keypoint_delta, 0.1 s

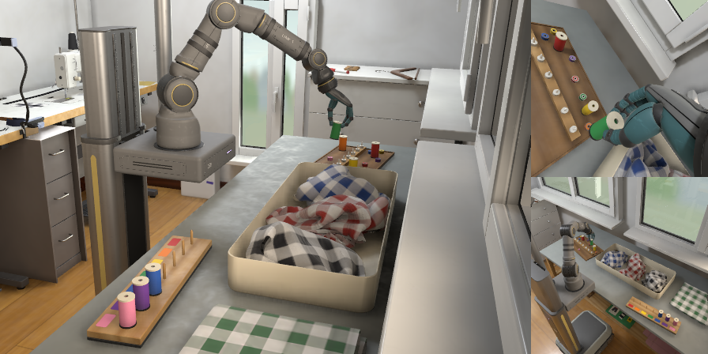R 240 396 1709, -11 99 1, 99 11 -8, 22, tips 13 20 105, 20 55 106, 5 54 105. Base. Camera 580, 1 32 95, 100 -2 0

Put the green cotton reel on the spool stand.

R489500427507500502477499501t503519495i499490497m500494498 B500500500
